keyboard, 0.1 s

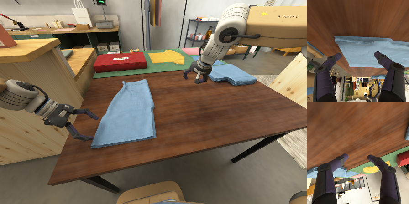R 217 304 497, 3 85 53, -90 -20 38, 49, tips 0 -33 147, 0 33 147. L -262 385 245, 54 84 9, -18 1 98, 84, tips 0 50 146, 0 -50 147. Base. Camera 1248, 0 69 72, 100 0 0

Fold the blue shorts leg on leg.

R> a6 s5 q2 x2 L> x14 thumb 0 -1 0 index 0 1 0
